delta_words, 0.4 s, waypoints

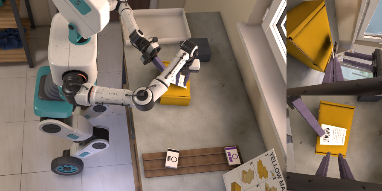R 293 1455 1050, 3 100 0, 100 -3 -2, 28. L 235 1490 1124, 64 27 -72, 37 -93 -1, 0. Base. Camera 1613, 6 83 55, 100 -7 0

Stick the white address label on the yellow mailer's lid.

R right 7 down 38 away 55 cw 1 L left 9 down 30 close 1 B500500500
